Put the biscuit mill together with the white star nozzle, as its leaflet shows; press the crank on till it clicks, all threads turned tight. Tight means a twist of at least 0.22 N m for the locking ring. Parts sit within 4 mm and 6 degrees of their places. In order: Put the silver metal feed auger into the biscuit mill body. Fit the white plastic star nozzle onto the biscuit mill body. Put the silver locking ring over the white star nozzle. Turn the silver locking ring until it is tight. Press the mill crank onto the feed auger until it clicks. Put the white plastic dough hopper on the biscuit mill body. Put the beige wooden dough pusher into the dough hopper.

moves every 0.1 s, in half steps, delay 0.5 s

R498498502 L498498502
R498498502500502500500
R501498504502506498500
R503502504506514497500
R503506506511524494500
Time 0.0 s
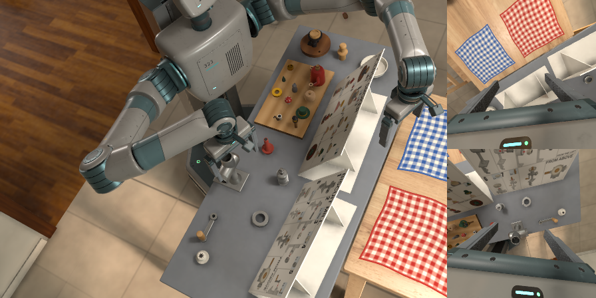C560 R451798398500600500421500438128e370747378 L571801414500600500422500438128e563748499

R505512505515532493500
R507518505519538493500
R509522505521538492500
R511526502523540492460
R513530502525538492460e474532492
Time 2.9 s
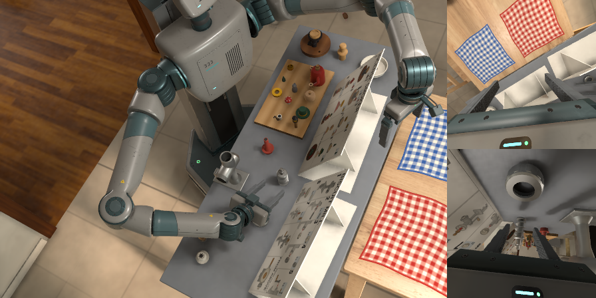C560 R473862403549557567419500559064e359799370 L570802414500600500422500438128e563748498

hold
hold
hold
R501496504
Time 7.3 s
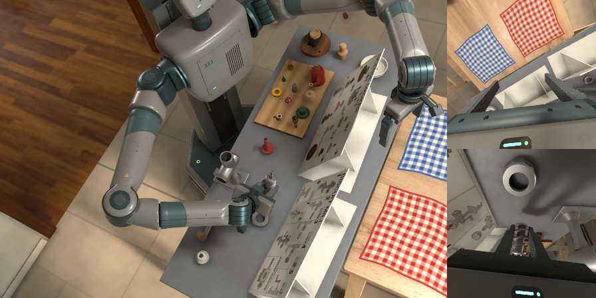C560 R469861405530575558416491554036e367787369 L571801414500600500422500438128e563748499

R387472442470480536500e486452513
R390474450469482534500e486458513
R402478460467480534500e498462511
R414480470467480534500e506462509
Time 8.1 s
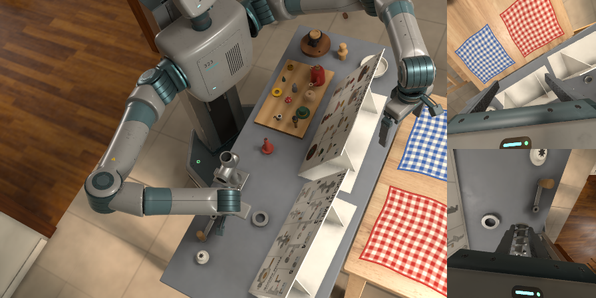C560 R434852385484594529414473543036e363767372 L570801414500600500422500438128e563748499

R470484501469484534500
R478486502469484534500
R485486505469484532500
R491488508471486529500e600478505
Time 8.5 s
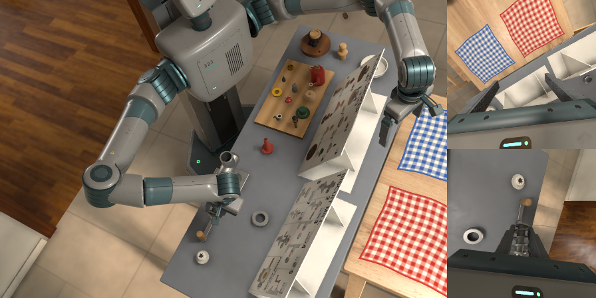C560 R421849381464593507416464540036e364760374 L570801414500600500422500438128e563748498

R498490513478490524500
R503492518485494517500
R505494519
R505496517
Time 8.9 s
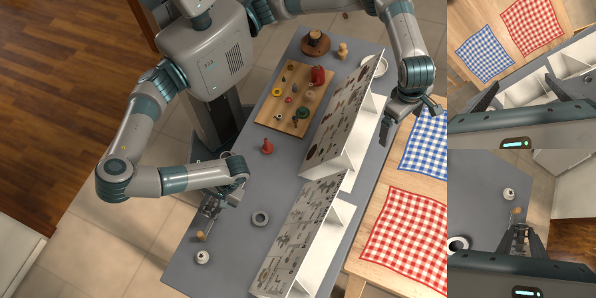C560 R416847380447583485420456540036e375754374 L571801414500600500422500438128e563748498

hold
hold
hold
R500498502
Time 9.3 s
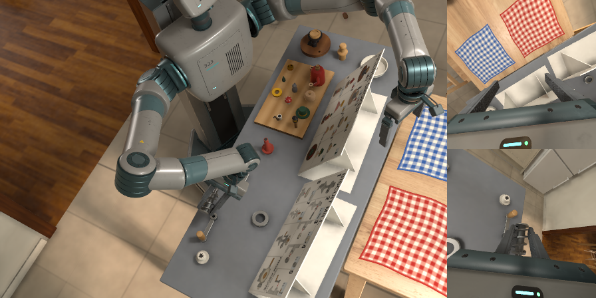C560 R416845382437572471424450541036e391751375 L571802415500600500422500438128e563748499

hold
R501498506
R509498519
R518498535
R525498549
R527498552
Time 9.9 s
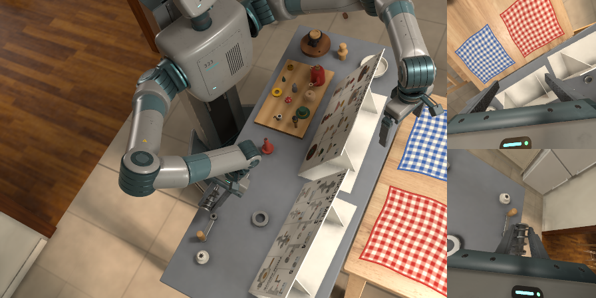C560 R417845384437572470424450541036e393751376 L571801415500600500422500438128e563748499

R524498547
R519498537
R513500526502500500500
R507500517e521498506
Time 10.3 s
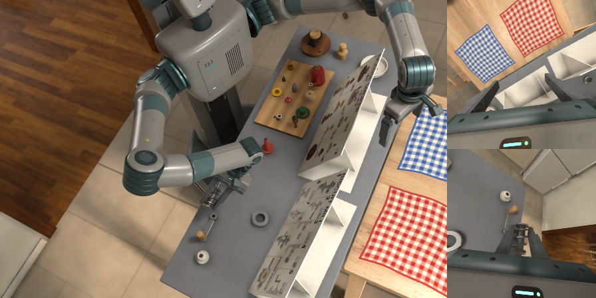C560 R418845387437572470424450541036e396751376 L571801414500600500422500438128e563748499

hold
R501498504
hold
hold
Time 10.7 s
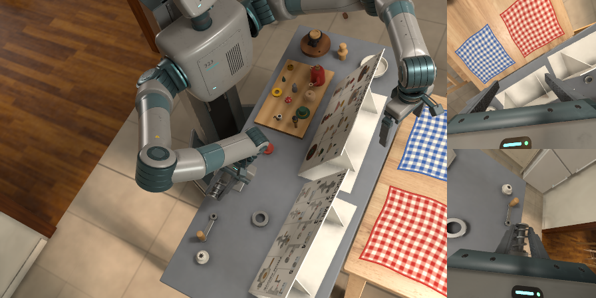C560 R423845395437572470424450541036e404750377 L571802415500600500422500438128e563748499

R504498511
R510498521
R510498525
R510498521
hold
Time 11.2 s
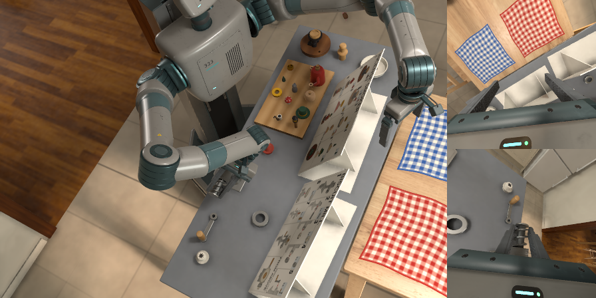C560 R423845396437572471424450541036e407750378 L571801415500600500422500438128e563748499

R501498506500500500518
hold
hold
hold
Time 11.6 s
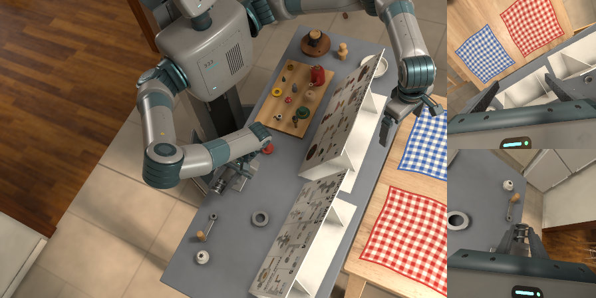C560 R425845399437572470424450541036e409750379 L571801415500600500422500438128e563748499

hold
hold
R498498498502502498500
R495498495508504497500
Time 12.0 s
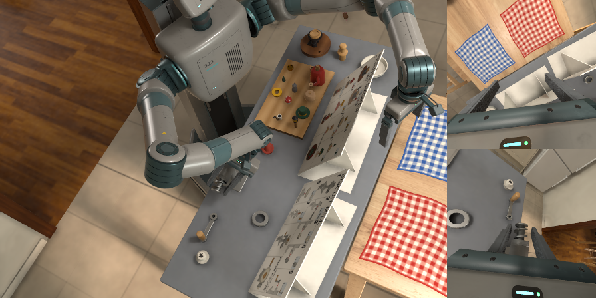C560 R426845400437572470424450541054e411750379 L571801415500600500422500438128e563748499

R494496489515510491500
R491496485522514488500
R491496481528518483500
R488496480531520482500
R490496479531522482500
R491498483533522482500
R494500487533522482500e415532490
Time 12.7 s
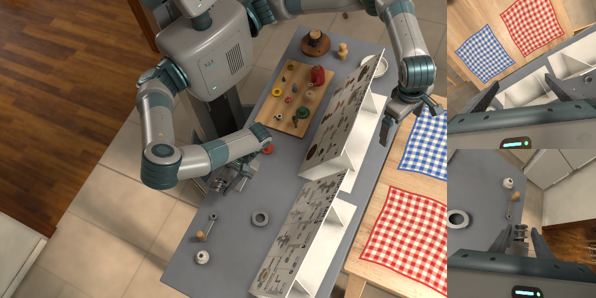C560 R425845399438574475424450541054e406750378 L571802415500600500422500438128e563748499

R494500489533522482500e422534493
R494500491533522482500e430536496
R495502495533522482460e437538497
R497502496533522480460
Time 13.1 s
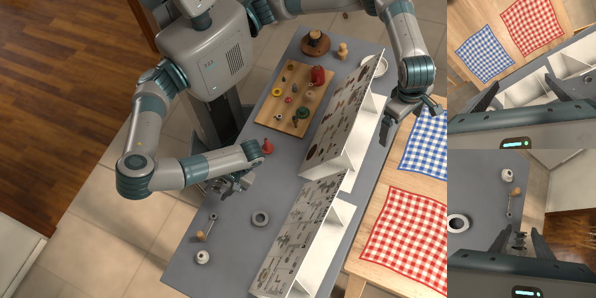C560 R424845395444583497424450541054e388753374 L571801415500600500422500438128e563748499

R498502498533522480460
R500504500533522482485
R500504502533522482500
R501506504533522482500
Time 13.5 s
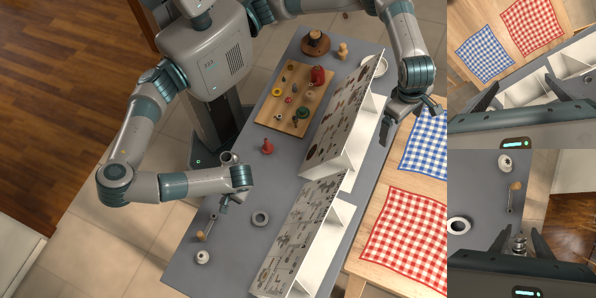C560 R423845393455587522424450541054e373759373 L571801415500600500422500438128e563748499

R499504504533522480500
R498504502533522482500
R498504502533522482500
R500504502533522482500
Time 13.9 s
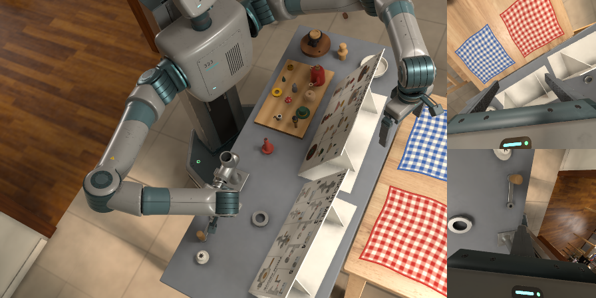C560 R422845392468585542423450540000e361767373 L571801414500600500422500438128e563748499

R501504504533522482500
R500504502533522482500e473534507
R500504502533522482500
R501502504533522480500
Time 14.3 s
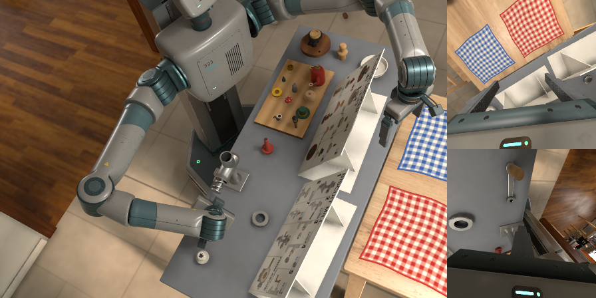C560 R422847392486575565423451540000e353775374 L570801414500600500422500438128e563748499

R503502506533524482500
R503500506533524482500
R503500508533522482500
R504500511533522480500
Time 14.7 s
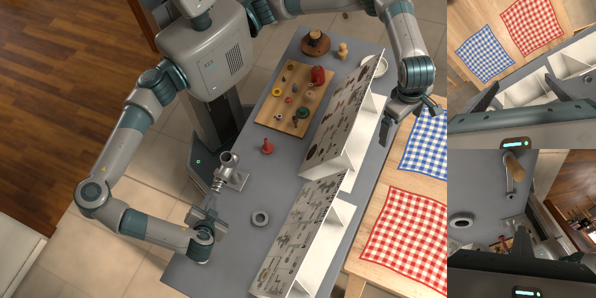C560 R422848392503560580423451540000e347782375 L570801414500600500422500438128e563748499

R504500513533522482500
R504500511528520485500
R504500510520514488500
R506498513513508492500
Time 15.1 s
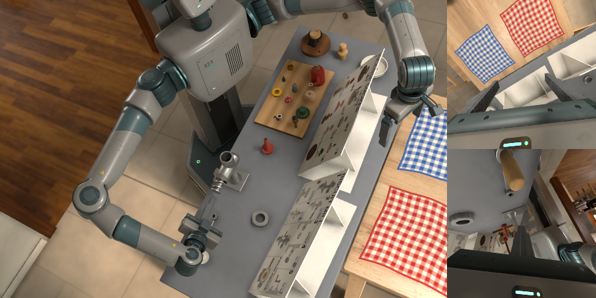C560 R423848392521541589423451541000e342789376 L570801414500600500422500438128e563748499

R509498519
R510490521
R510482523
R510478523e498488500
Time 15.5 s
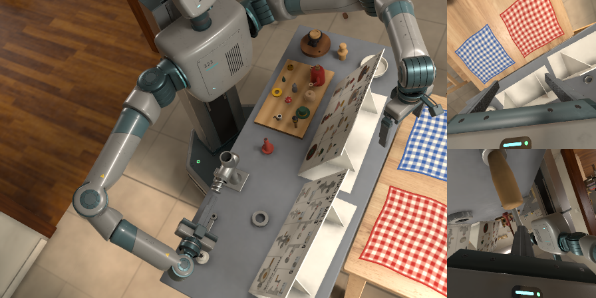C560 R423849394536520591423451541000e338796378 L570801414500600500422500438128e563749499

R510480525
R513484528
R518490533
R518492533
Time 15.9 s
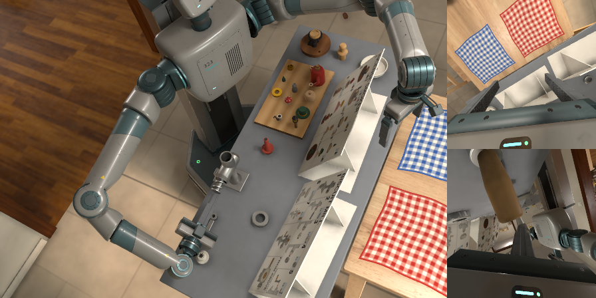C560 R424849396540513591423451541000e337798379 L571801414500600500422500438128e563749499

R516494532
R510492523
R507490517
R507490515
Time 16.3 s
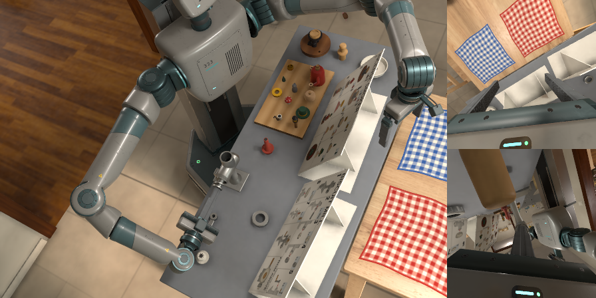C560 R426846400540514591423451541000e336796379 L570801414500600500422500438128e563748498

R507492515
R509496515
R509500517
R510500521
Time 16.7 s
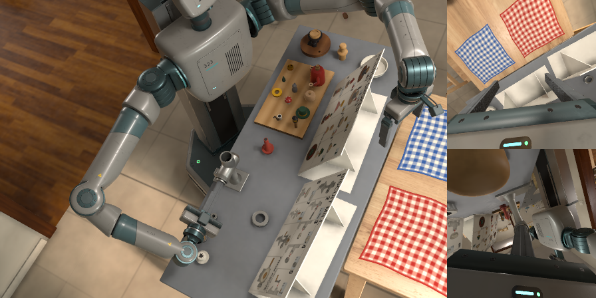C560 R429845405540513591423451541000e335796379 L570801414500600500422500438128e563748498

R510500523
hold
R504498510
hold
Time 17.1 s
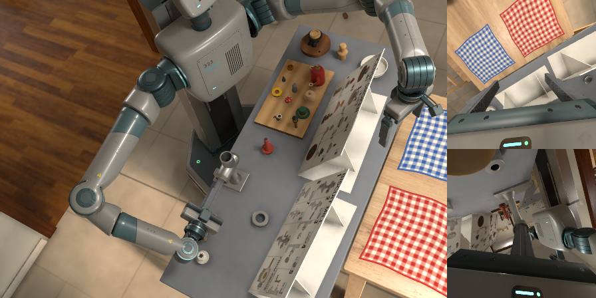C560 R430844407540514591423451541000e335796379 L570801414500600500422500438128e563748498

hold
R498498498
R492498491
R483498472
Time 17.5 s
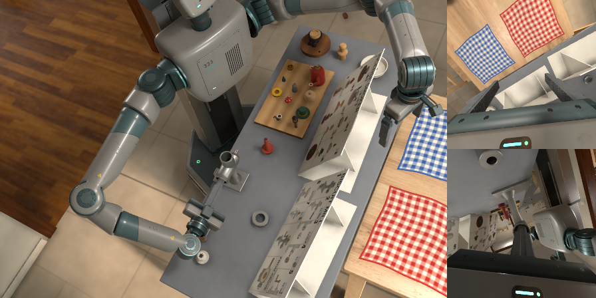C560 R432844410540514591423451541000e335796379 L570801414500600500422500438128e563748498

R474498456498500500500e504490497
R469496436489500504500
R465494425475500508500
R465496417464500512500
R465500415458498513540
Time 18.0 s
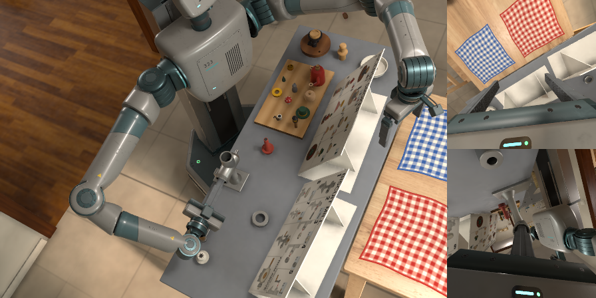C560 R431844409540513591423451541000e335796379 L571801414500600500422500438128e563748499

R468506418456498514540
R471512424456496516540
R472514430454496516513
R475516435454494516500e510468496
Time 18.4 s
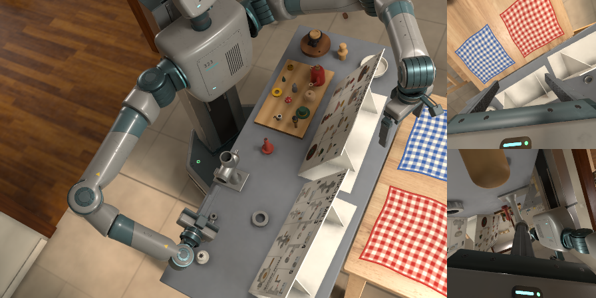C560 R427844401540517590424452543000e334794380 L570801414500600500422500438128e563748498

R477516439454494516500
R478516441454492516500
R478514443454492516500
R478514445454490516500
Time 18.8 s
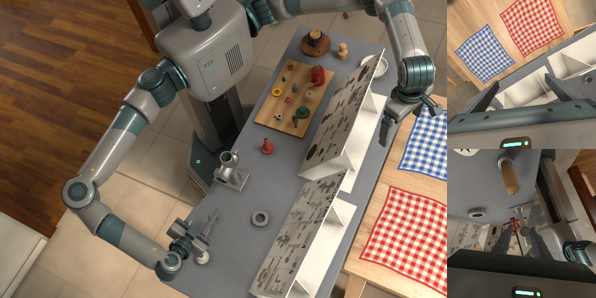C560 R420845384536545582427459555047e333789381 L570801414500600500422500438128e563748499

R481514447456490514500
R481514450456490514500
R484514452456490514500
R484512456454488514500
